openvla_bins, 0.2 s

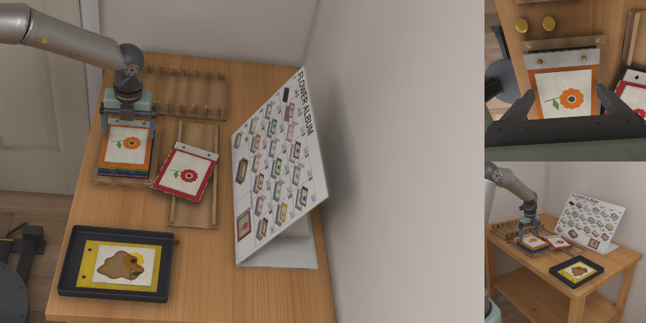R -289 -77 1453, -13 68 72, 99 7 12, 105. Camera 1093, 13 -68 -72

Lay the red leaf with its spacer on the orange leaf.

150 125 115 127 136 136 243
